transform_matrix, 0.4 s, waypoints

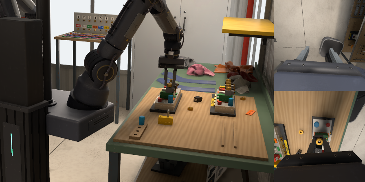R 377 -372 130, 0 1 -100, -40 92 0, 23. L 336 359 168, 0 1 -100, 18 -98 -1, 70. Base. Camera -1213 -973 562, 87 42 -27, 44 -90 4
right matrix: -0.918 -0.396 0.000 0.377 -0.396 0.918 0.005 -0.372 -0.002 0.005 -1.000 0.130; gripper: 0.023
left matrix: 0.984 0.179 -0.002 0.336 0.179 -0.984 0.009 0.359 0.000 -0.009 -1.000 0.168; gripper: 0.070
base: 0.000 0.000 0.000

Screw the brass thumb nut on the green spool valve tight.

right matrix: -0.969 -0.246 0.002 0.377 -0.246 0.969 0.002 -0.372 -0.002 0.002 -1.000 0.130; gripper: 0.016
left matrix: 0.984 0.180 -0.002 0.336 0.180 -0.984 0.010 0.359 0.000 -0.010 -1.000 0.168
